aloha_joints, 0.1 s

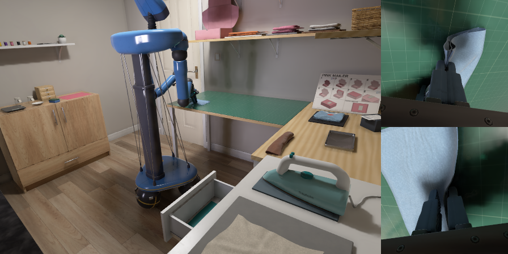R joints -32 -1 116 -12 -96 -61, 445 -36 818, 37 0 -93, -93 0 -37, 15. L joints -17 0 127 5 -107 -73, 448 87 876, 30 -17 -94, 95 0 31, 3. Torso joints 624. Base. Camera -1195 -1413 1380, 70 62 -36, 65 -76 -6
[-0.290, -0.001, 2.213, 0.084, -1.862, -1.271, 0.03, -0.566, -0.016, 2.024, -0.202, -1.681, -1.061, 0.16, 0.624, 0.000, 0.000, 0.000]

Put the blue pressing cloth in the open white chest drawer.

[-0.290, -0.001, 2.213, 0.084, -1.861, -1.271, 0.00, -0.549, -0.024, 2.032, -0.199, -1.680, -1.068, 0.16, 0.624, 0.000, 0.000, 0.000]
